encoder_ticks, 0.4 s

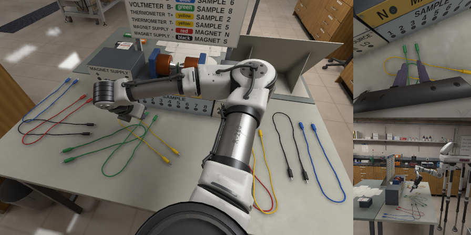R joints 19 101 -97 121 68 -91 114, 663 254 93, 50 -9 -86, -17 -99 0, 26. Torso joints 607. Base. Head 12 49. Camera 246 16 596, 65 14 -75, 21 -98 0
2262,3197,950,3427,2824,1018,3340,26,607,0,0,2048,2184,2602

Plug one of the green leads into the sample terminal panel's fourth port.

2309,3160,937,3374,2778,1053,3252,22,608,0,0,2048,2186,2600
